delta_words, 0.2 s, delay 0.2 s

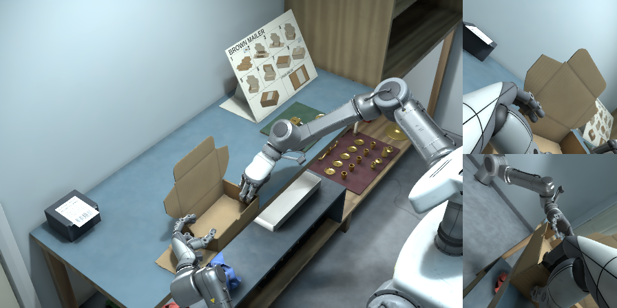R 30 1251 1283, -31 95 2, -58 -17 -80, 4, tips 18 43 132, 25 63 134, 7 64 134, -11 47 61. L -111 1217 1132, 56 14 82, 82 6 -57, 56, tips 13 -16 134, 25 -88 135, 8 -88 135, -10 -43 70. Base. Camera 1289, -1 64 77, 100 2 0

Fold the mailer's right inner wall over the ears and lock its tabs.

R left 1 down 6 near 1 tipaway 10 tipright 7 close 4t501523489i499491496m499488494r499500501 L down 4 tipaway 0 open 1t499501500i500501500m499500500r500500500 B500500500
